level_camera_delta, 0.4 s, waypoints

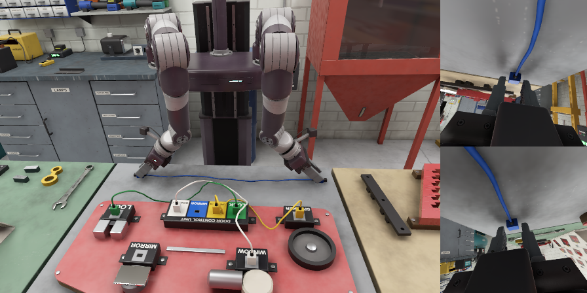R -306 589 815, -70 71 7, -10 -1 -99, 30. L 297 589 753, 70 71 -7, 10 0 99, 30. Base. Camera 618, -2 52 85, 100 5 0

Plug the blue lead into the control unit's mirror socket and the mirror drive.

R500510500500500500500 L500510500500500500500
